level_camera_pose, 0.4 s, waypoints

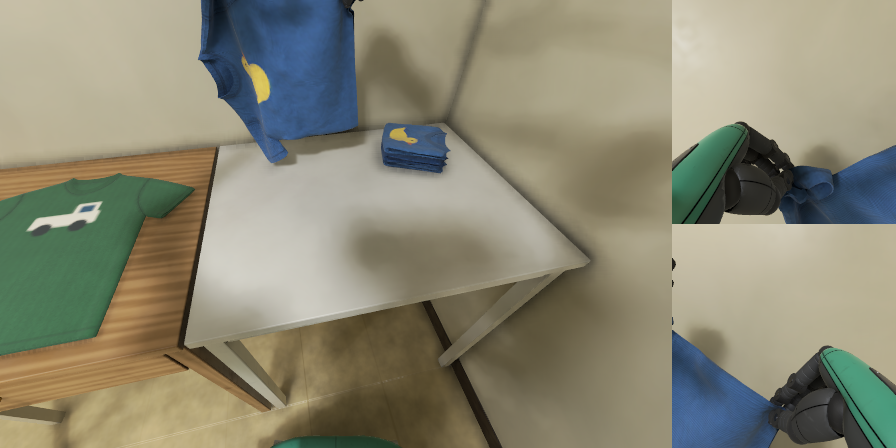R 19 51 572, -29 81 51, -19 -57 80, 0, tips 16 37 125, 22 50 125, 5 47 125, -12 47 122, -27 49 110. L -194 24 557, 3 82 57, 6 57 -82, 0, tips 18 -54 119, 21 -64 127, 4 -53 124, -12 -50 122, -28 -52 109. Base. Head 0 34. Camera 406, 0 74 68, 100 0 0
R505513393471581551481443580000t500500500i500500500m500500500r500500500l500500500 L452506389503582557506557418000t500500500i500500500m500500500r500500500l500500500 B500500500 E500500

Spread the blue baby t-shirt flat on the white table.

R505509393472582551478443579000t502523491i498488495m500495497 L451507390499581558519557420000t502477485i498531486m501507496
